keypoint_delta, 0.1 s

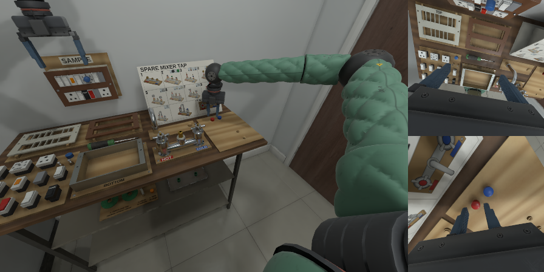R 49 405 700, 0 100 0, 98 0 -20, 35. L -471 118 545, 0 100 0, 92 0 39, 110. Base. Head -23 38. Camera 1294, 0 62 78, 100 0 0

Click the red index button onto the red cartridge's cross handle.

R500516500501500500501500500 L500500500500500501500500501 B500500500
